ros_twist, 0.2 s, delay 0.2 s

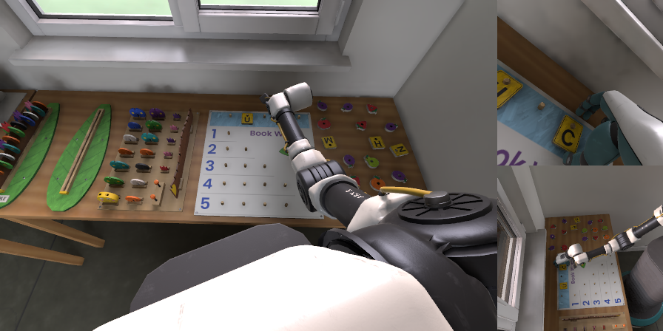R 587 -381 799, 0 -1 -100, 92 -38 0, 62, tips 15 9 124, 24 84 125, 6 86 126, -10 41 64, -22 40 58. Base. Camera 58 -28 1497, 46 -18 -87, -36 -93 0

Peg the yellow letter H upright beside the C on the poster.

twist: {linear: {x: -0.145, y: -0.184, z: 0.031}, angular: {x: 0.00, y: 0.00, z: 0.11}}
gripper: {position: 0.061}
thumb: {thumb_x: 0.000, thumb_y: 0.000, thumb_z: 0.000}
index: {index_x: 0.000, index_y: 0.000, index_z: 0.000}
middle: {middle_x: 0.000, middle_y: 0.000, middle_z: 0.000}
ring: {ring_x: 0.000, ring_y: -0.005, ring_z: 0.001}
little: {little_x: 0.004, little_y: -0.001, little_z: 0.005}
cmd_vel: {linear: {x: 0.000, y: 0.000}, angular: {z: 0.00}}
